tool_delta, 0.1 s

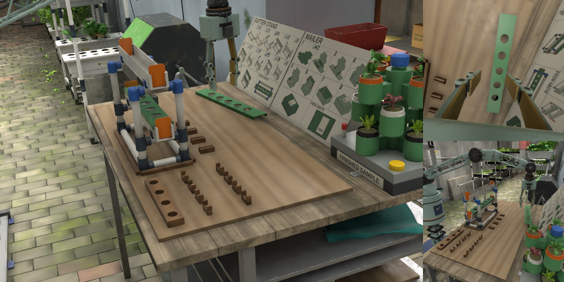R 6 519 1753, 0 100 -1, 85 0 53, 78. Base. Camera 628, -3 39 92, 100 7 0

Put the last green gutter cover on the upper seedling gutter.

R499500500500501500500 B500509500
